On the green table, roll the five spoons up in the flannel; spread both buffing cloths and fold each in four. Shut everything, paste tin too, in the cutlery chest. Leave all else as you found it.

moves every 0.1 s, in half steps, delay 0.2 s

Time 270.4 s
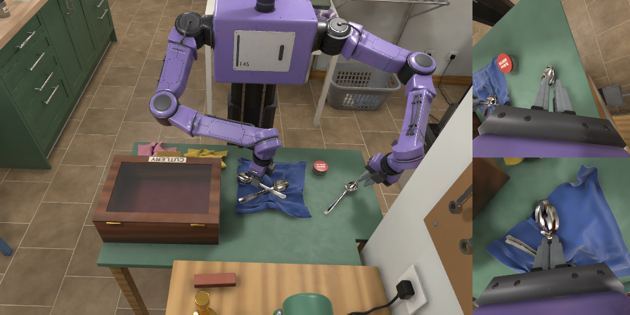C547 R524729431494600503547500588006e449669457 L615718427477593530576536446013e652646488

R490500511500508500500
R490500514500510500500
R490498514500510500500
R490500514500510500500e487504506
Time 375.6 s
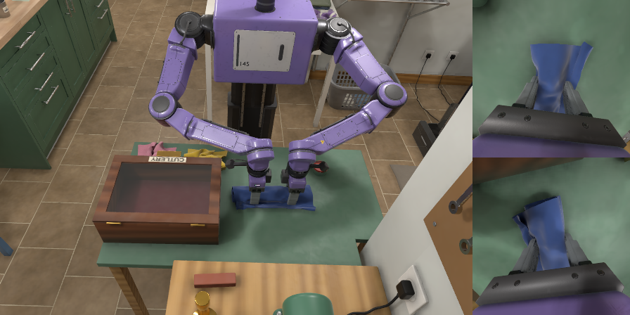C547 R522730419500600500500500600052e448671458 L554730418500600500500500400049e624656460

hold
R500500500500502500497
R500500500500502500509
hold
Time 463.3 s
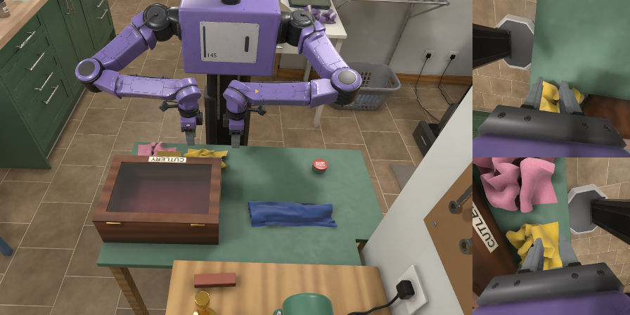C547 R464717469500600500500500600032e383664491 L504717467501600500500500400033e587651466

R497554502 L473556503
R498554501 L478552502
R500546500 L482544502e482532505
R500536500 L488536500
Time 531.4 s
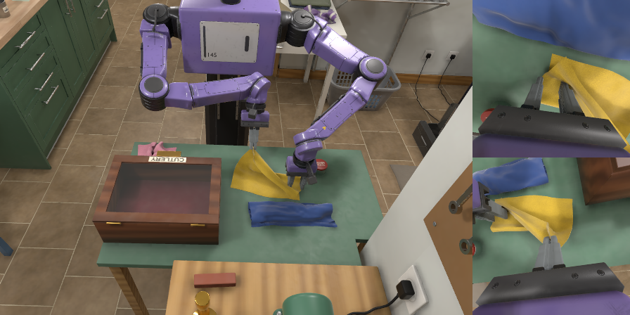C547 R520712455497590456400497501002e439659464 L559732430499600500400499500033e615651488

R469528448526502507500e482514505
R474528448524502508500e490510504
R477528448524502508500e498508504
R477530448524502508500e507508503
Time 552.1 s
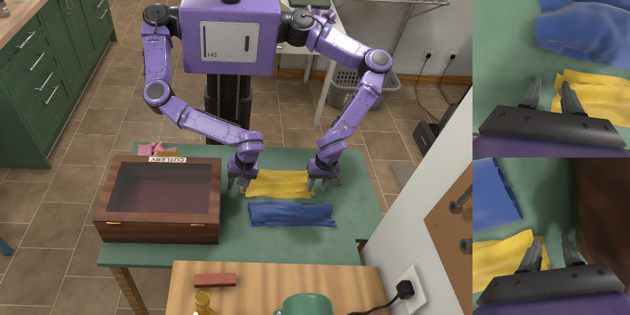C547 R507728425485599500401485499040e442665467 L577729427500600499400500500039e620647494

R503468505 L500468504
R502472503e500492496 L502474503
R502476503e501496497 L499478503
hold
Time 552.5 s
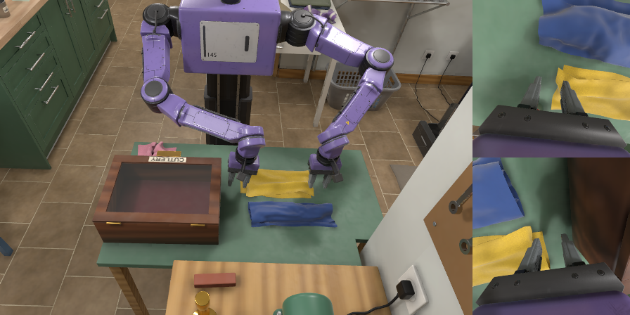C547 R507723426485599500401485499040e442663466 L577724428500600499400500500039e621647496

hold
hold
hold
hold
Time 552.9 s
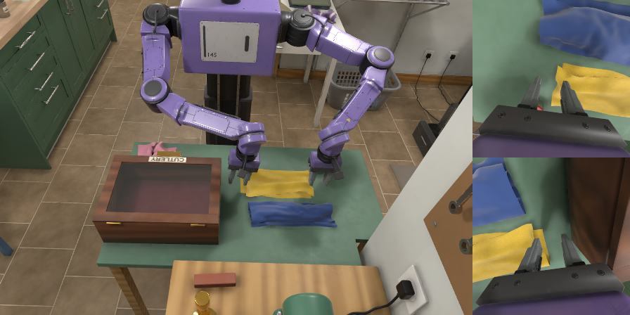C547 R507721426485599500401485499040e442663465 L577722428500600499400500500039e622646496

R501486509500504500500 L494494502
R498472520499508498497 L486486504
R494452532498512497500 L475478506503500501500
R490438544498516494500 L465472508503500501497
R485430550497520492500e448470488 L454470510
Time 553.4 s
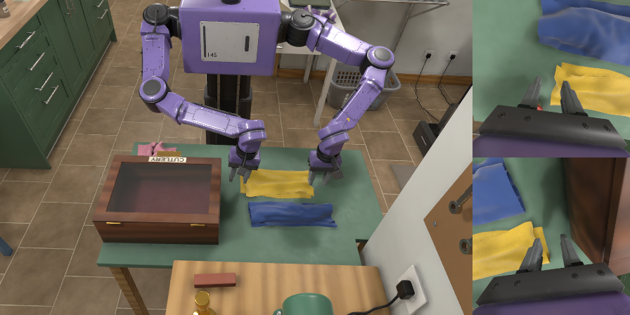C547 R507718429486599500401486503037e439661465 L576721428500600499400500500039e621646496

R481430555499524491500e442470492 L450472511
R474436557499526491500e442472494 L445478511
R467446556500528493500e437470498 L442486513
R456454557500532493500e430470502 L438490511
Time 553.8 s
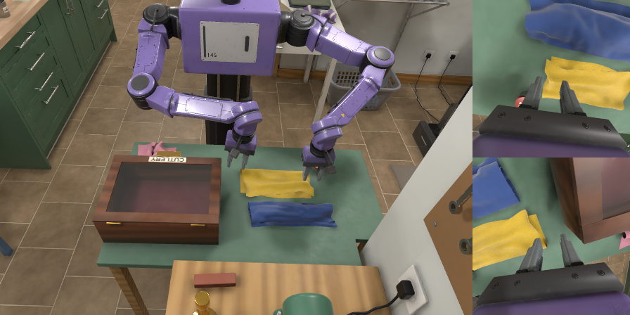C547 R505707437490600499401491514037e430656463 L568716430500600500400500500036e620645494

R443460555501534494497e422472507 L434492511500500500497
R430464554500536493500e410472515 L430494509
R420468553498536494500e405474522 L428496510
R413470553498536494500e399476531 L425496510
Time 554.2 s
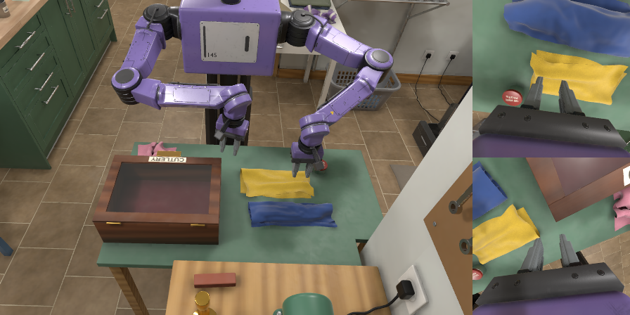C547 R497700445494600500405495531034e418652464 L558715431500600500400500499033e617645489

R409474551501536494500e397478539 L425496510
R409478546501536494500e401482546 L427498508
R409482544501536494500e401480553 L429498507
R412484540501540497500e408478556 L431500506
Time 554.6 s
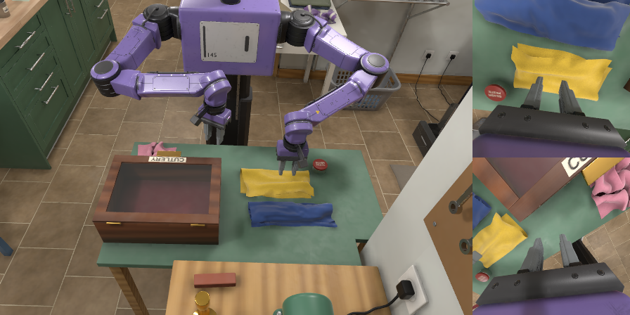C547 R483696453498600500413499549034e402649470 L547715433500600500400500499033e612646483

R413486539502542499500e413478560 L431500506
R414488536500544500500e422480564 L432502508
R413490534500544500500 L433504507
R412492533501544502500 L433506507
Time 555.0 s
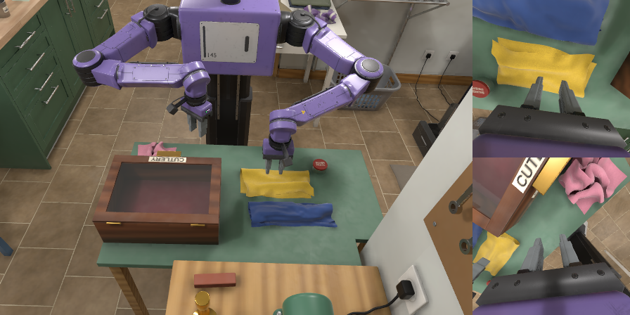C547 R469694459500600500426500567034e388646479 L536715433500600500400500500033e606647477

R412492530501544502500 L435508506
R417494527501542502500 L439508505
R424496522500538500500 L446508504e458510475
R437496516500530500500 L457506504e467510481
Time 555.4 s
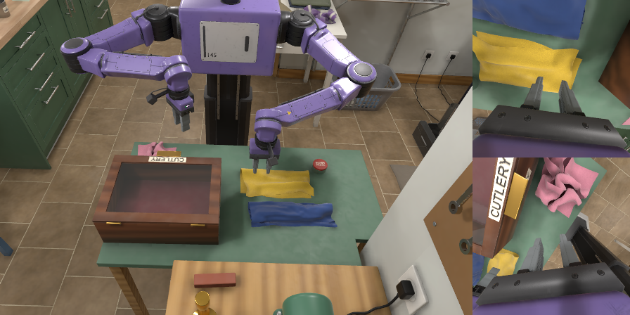C547 R455692464500600500444500583034e376642491 L525716434500600500400500499033e599647472

R453498511500522500500 L466506503e475510487
R471498507501514502500
hold
hold
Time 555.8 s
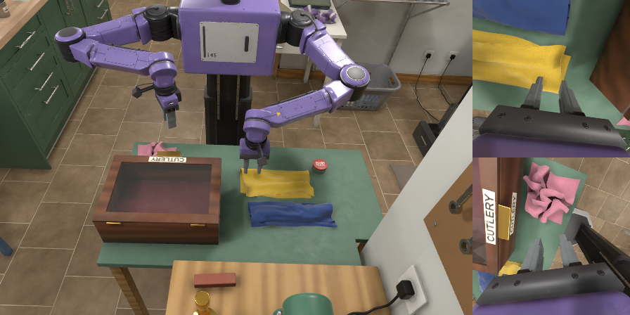C547 R447692466500600499456501590034e370640501 L519717435500600500400500500033e594649470

L500500500
hold
hold
L500506500
L500514500
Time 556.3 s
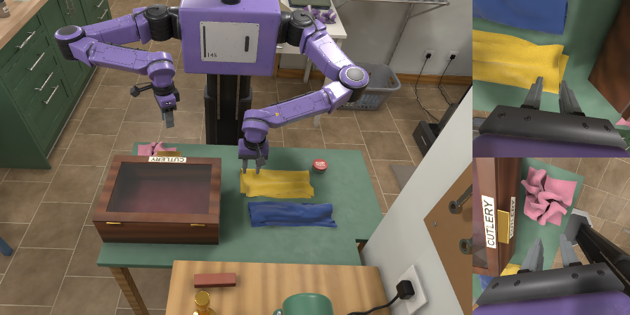C547 R446692466499600500457500590034e370640501 L519717435500600500400500500033e594649470

L501526502
L501536502
L501542502500502500500
L501544502
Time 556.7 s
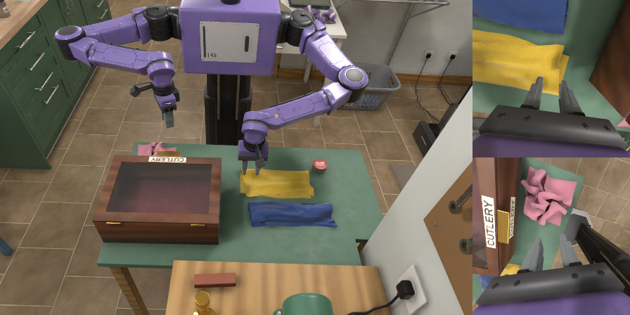C547 R446692466499600500457500590034e370640501 L519720435500600500400500499033e594650470

L503542501e493528504
L503540501
L503532501
L501526502
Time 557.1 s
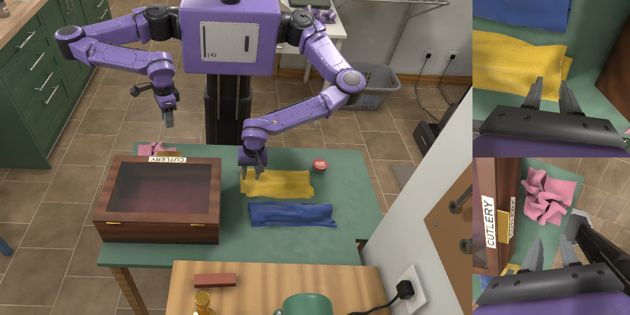C547 R446692466499600500457500590034e370640501 L519727435500600501400500500033e593654470

hold
hold
hold
hold
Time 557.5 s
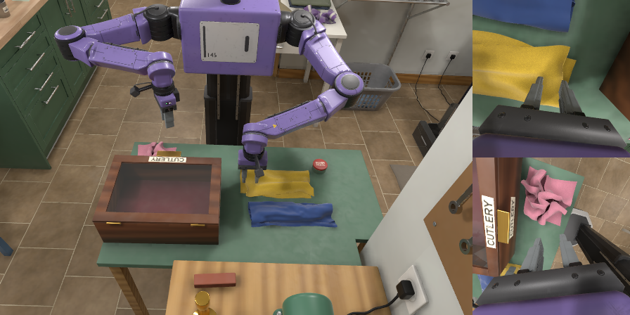C547 R446692466499600500457500590034e370640501 L519730435500600500400500500033e593655471

hold
L500502500
L500506500
L500508500
L500510500
L500510500500500500497
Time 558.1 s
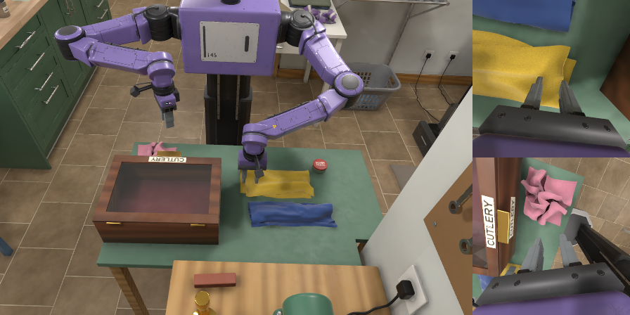C547 R446692466499600500457500590034e370640501 L519731435500600500400500500033e593656471

L500508500500500500504
L503508501
L504510500502500499496
L507508500
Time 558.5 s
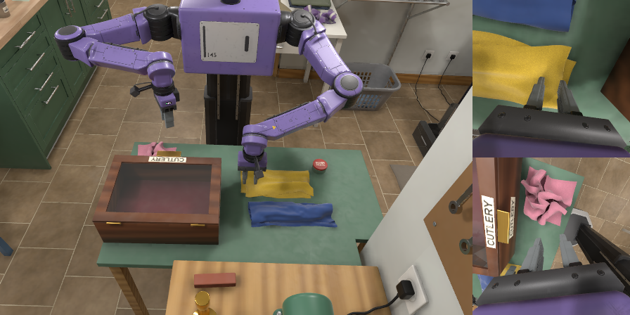C547 R446692466499600500457500590034e370640501 L519732435500600500400500500028e592656471

L509508499501500497495
L510506501
L510506501499500498496
L510508501
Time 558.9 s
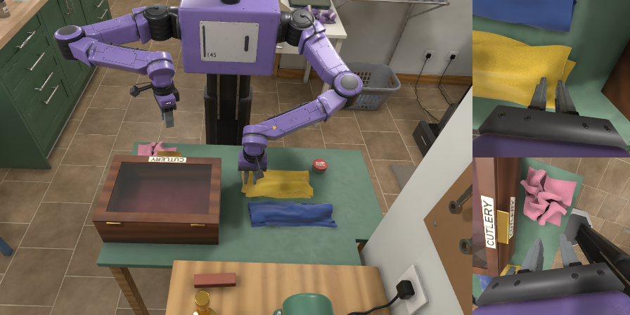C547 R446692466499600500457500590034e370640501 L519732435500600500400500500020e593656471

L510508501500500500495
L510506501
L510506501502500499497
L510506501
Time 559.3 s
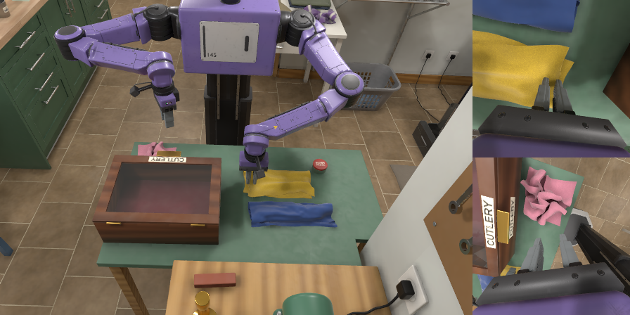C547 R446692466499600500457500590034e370640501 L520732435500600500400500500012e594656471

L509508499502500499495
L509508499502500499495
L509508499
hold
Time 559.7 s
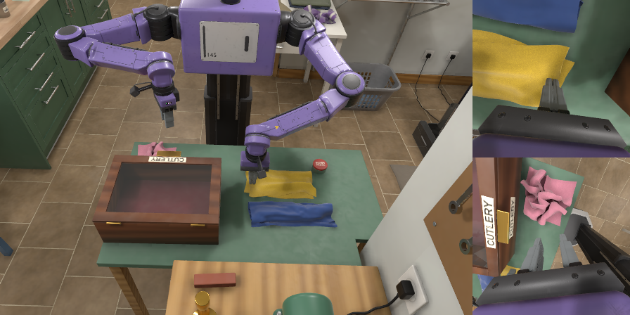C547 R446692466499600500457500590034e370640501 L521732435500600500400500501001e594655471

L507506500
hold
L506506501499498498500
hold
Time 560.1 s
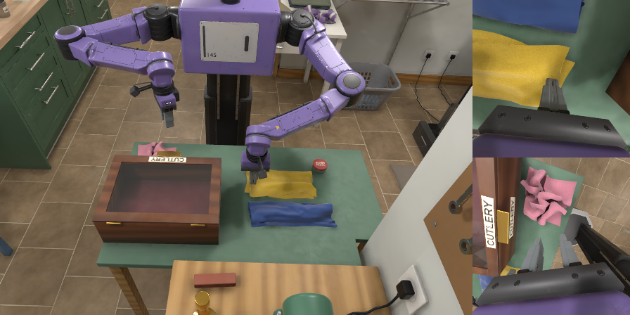C547 R446692466499600500457500590034e370640501 L522732435500600501400500501001e595655472

hold
hold
hold
R502500499500508500500 L503500501502500499507
R502502499502514499503 L503490501502500499512
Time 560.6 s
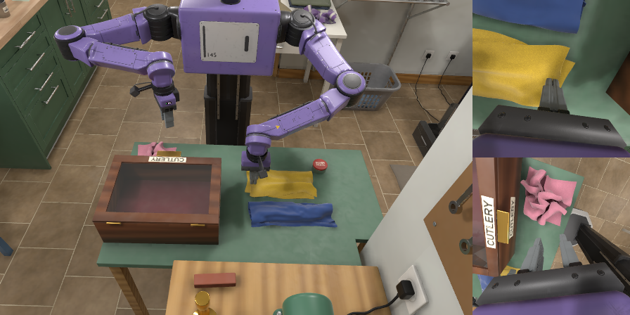C547 R446692466499600500457500590034e370640501 L522732435500600500400500500001e595655472

R506502498501526497500 L503476501
R509504499501534497500 L503462501500498500506
R518504498499542498500e509508485 L508452502500494500500
R528504496500544500505 L518446505500488500506e523472507
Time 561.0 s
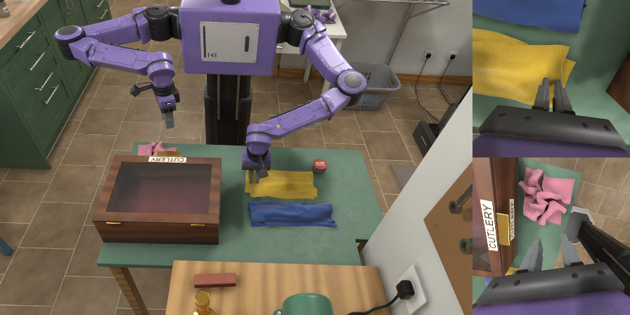C547 R447692466500600500468500595037e370639501 L523729435500600500400500500018e595653471

R543506494500546500500 L534446509500484500500e533474515
R556508491500546500500 L548446512500482500506e547474525
R567510490500548500500 L561448513502482499500e554470532
R573510489500548500505 L565448516502480499500e553466535
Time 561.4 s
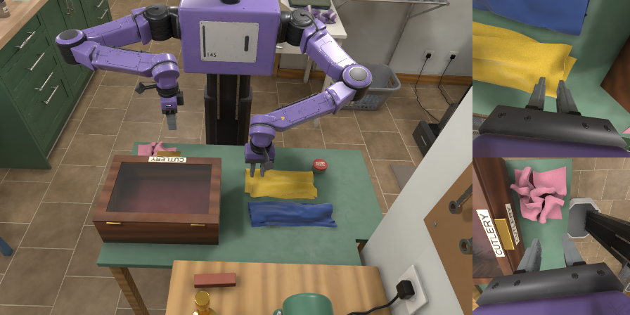C547 R452693465500600500492500600042e374642495 L527721436500600500400500492030e600649473

R575510488500548500500 L566452517502476499500e554470539
R579512486500548500503 L565456516500472500500
R581512482500548500500 L567462516500466500500
R586514478500548500500 L569464515502462499503
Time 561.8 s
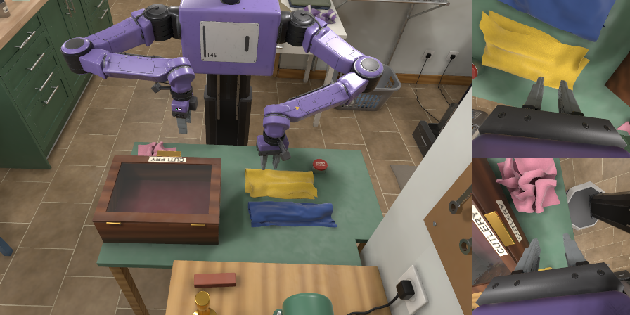C547 R464695463500600500518500598050e383642483 L537713439500600500402500480030e609644480

R591514475499546498500 L573466518502460499500
R596514472499546498505 L575466517502460499500
R598516468499546498500e591496442 L574468519502458499500
R600516467499548498503e593500448 L576470518500458500500
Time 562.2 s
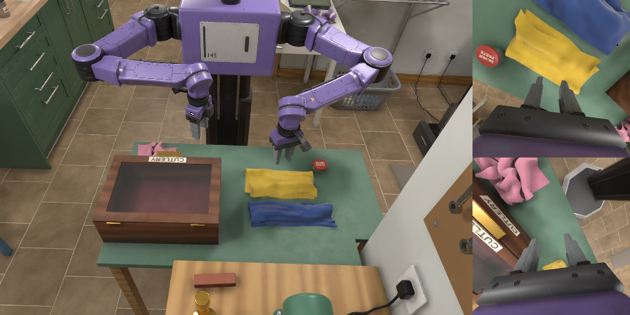C547 R478697460500600500543500590055e395641472 L548707441500600500408500460033e617640488

R600518467499548498500e597508455 L574472519500458500500
R600520467499548498503e598506461 L571474519500458500500
R598520468500546500500e596506468 L568478518502458499500
R596522468499546498500 L564480519502460499500
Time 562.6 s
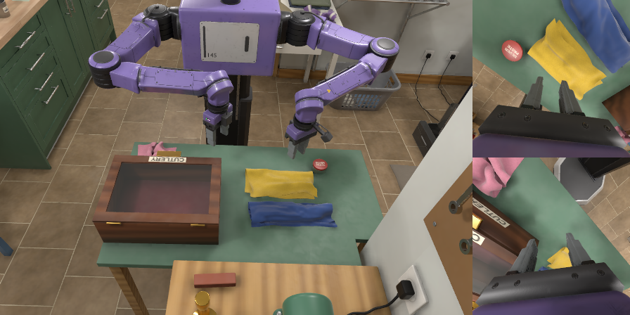C547 R494700454500600500565500576061e411641464 L560702444500600500420500440033e623637498

R594524469499546498500 L561482518502460499500
R593526467499546498503e595504485 L558484517502460499500
R591528468499546498500e593510490 L557484518500460500500
R591528468499546498500e597514495 L556484517499460498500
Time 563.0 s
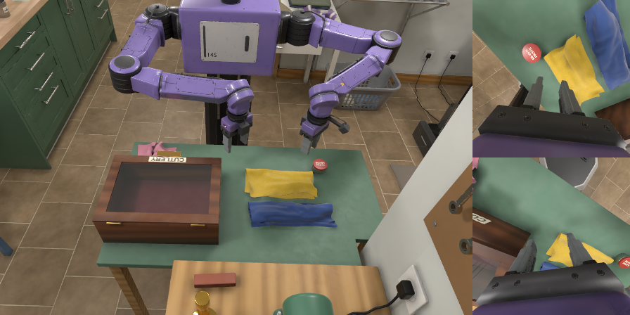C547 R509704449500600500582500557064e426641461 L570699447500600501435500424033e627636507

R591530468499546498500e594516502 L554486518500460500500
R589532469499546498504e597518507 L553486516502460499500
R589536469499546498500e598520513 L551488517502460499500
R587538469499546498500 L548490517502460499500
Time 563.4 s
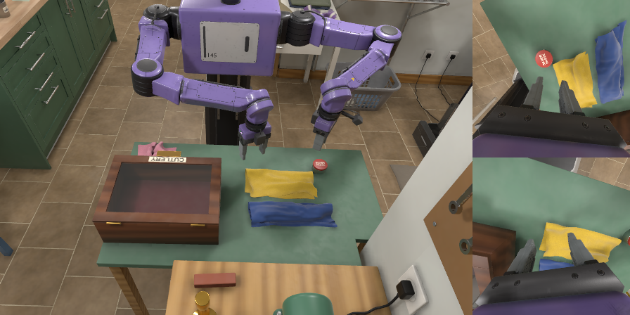C547 R523708444499600501594500535068e442643460 L578697450500600500454500411033e630635516

R581536470499542498500 L544492517500462500500
R573532473499538498500 L539494516500466500500
R559526477499532498500 L531496511499472498500
R546522483499524498503 L523496509499480498500
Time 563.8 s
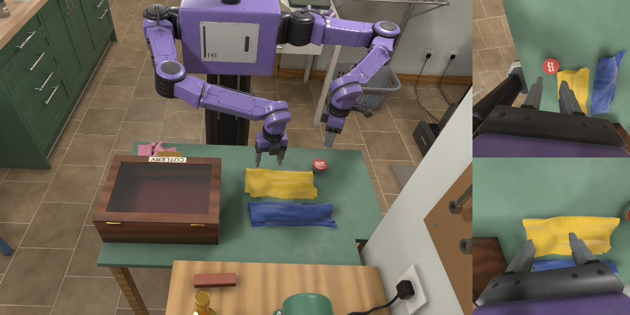C547 R536714440499600501599500511068e457646464 L586696452500600501473501404033e631635523

R527514487499516498500 L513498506500488500500
hold
hold
hold
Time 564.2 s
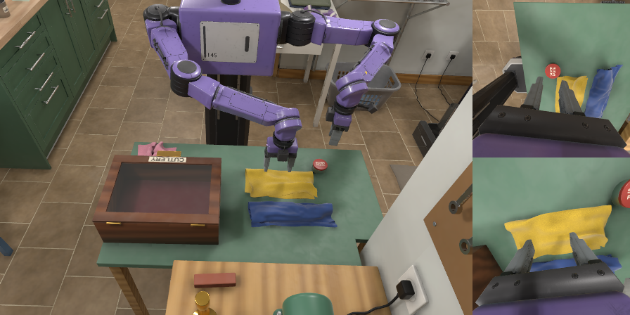C547 R542717437500600501600500500071e465647467 L589695454500600500482500402033e631635526

R500500500
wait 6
L499498498
hold
hold
hold
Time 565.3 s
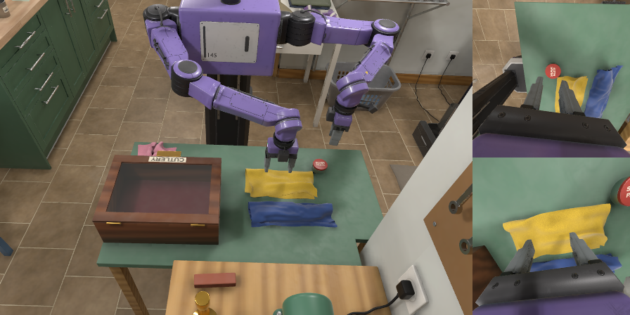C547 R543717437500600500600500500071e465647467 L589695454500600501482500402033e631635526

L498500501
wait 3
R500498500e496510498 L500498500e499506498
Re496514498 Le499512498
Re493516497 Le499522498
Re494518494 Le500530500
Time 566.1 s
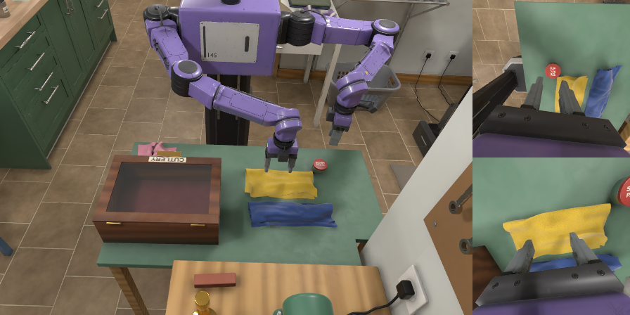C547 R542717437500600500600500500071e465648467 L589695454500600500482500402033e631636525

Re493520493 Le502540499
Re493524493 Le501544497
Re494524494 Le500548496
Re494526494 Le498548494
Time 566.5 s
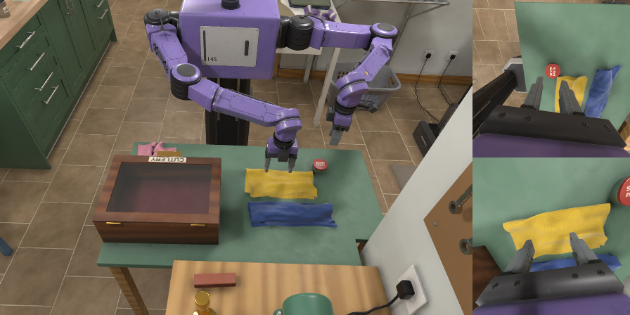C547 R542717437500600500600500500071e464651466 L589695454500600500482500402033e631642526

Re495526496 Le500550493
Re495526496 Le499548491
Re496524498 L500500500e499544491
Re497522499 Le499538491
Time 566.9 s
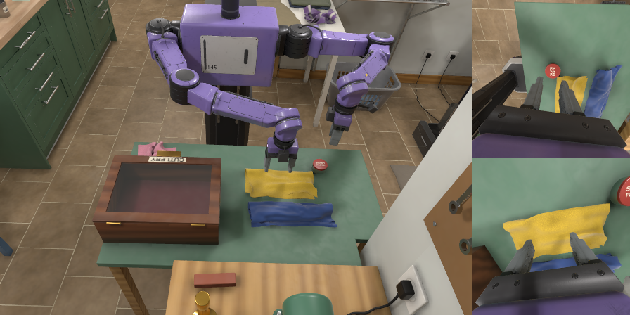C547 R543717437500600500600500500071e463655465 L589695453500600500482500402033e631649525

Re497518499 Le500532493
R500502500 L500502500
hold
hold
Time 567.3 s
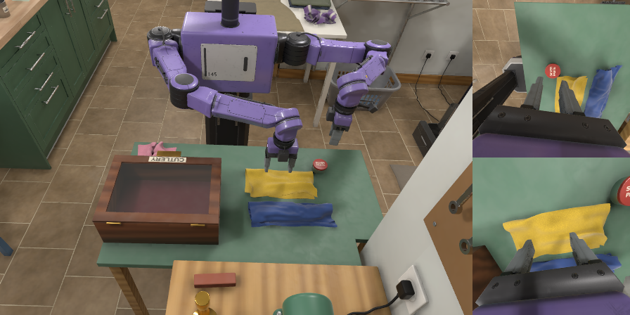C547 R543717437500600500600500500071e463658465 L589695453500600500482500402033e631655524

hold
R503506498
R508514495
R515524490
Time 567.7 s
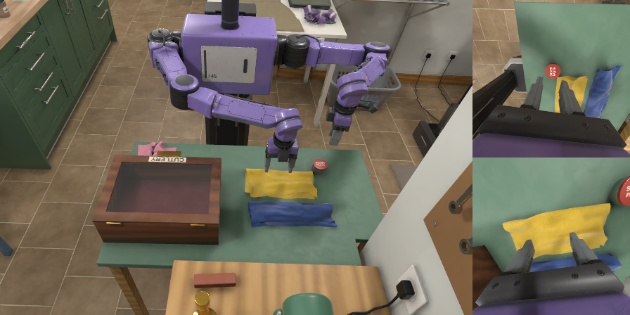C547 R543717437500600500600500500071e464658465 L589695453500600500482500402033e631655524

R519532488
R519540488
R514544489
R509544492
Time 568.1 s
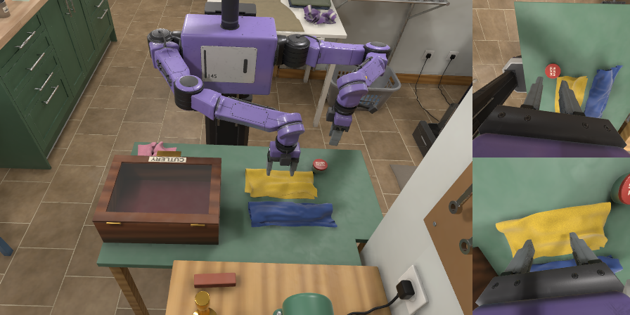C547 R545721435500600501600500500071e468661467 L589695453500600500482500402033e631655524

R505542497
R502534499
R500526500e498520504
R500516500
